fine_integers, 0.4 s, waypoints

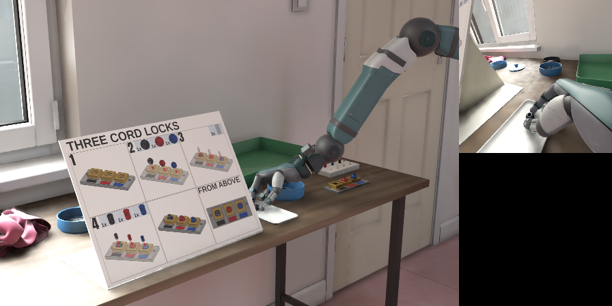R 756 273 16, 31 66 -68, 90 -43 0, 6, tips 15 31 124, 16 61 125, 7 44 73. Base. Camera 551 1752 563, 18 -95 -27, -98 -18 0
75561,27324,1636,-21544,-13565,-9347,581,1547,3150,12405,1599,6074,12543,664,4387,7319,0,0,0

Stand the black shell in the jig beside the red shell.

75436,27177,2130,-21605,-13574,-9361,258,1504,3336,12411,1631,5852,12493,662,4380,7236,0,0,-15
